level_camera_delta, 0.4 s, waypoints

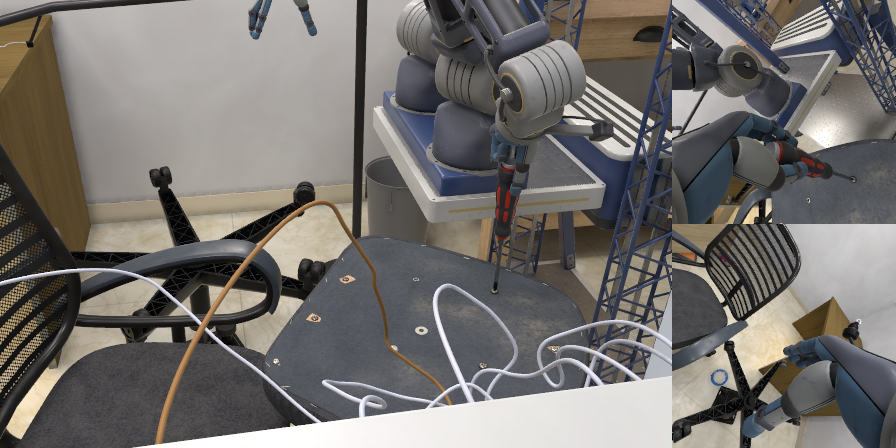R -89 337 1220, 0 100 0, -98 0 -18, 81, tips 13 -10 103, 18 89 104, 3 90 105, -11 90 102. L 246 440 855, 1 100 5, -5 5 -100, 19, tips 14 -22 104, 21 -52 105, 3 -56 105, -8 -37 47. Camera 1289, 0 51 86, 100 -1 0

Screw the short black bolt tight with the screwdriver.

R500500500500500500500 L499499501500486501485t496480493i499502499m501516493r500500500
